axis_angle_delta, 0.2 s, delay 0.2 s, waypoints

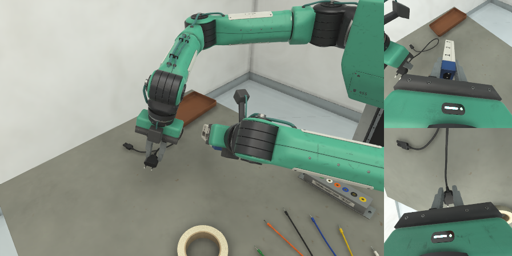R 694 -406 98, 21 -17 -96, -51 82 -26, 22. L 570 -282 147, -36 -73 -58, -71 62 -34, 30. Camera 986 63 599, -54 -58 -61, -70 71 -6

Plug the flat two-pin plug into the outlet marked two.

right position: -1.1 0.0 1.2; rotation: -0.24 -0.10 0.96 17.9; gripper: 0.0
left position: 0.0 0.0 0.0; rotation: -0.95 -0.26 0.20 0.2; gripper: 0.0
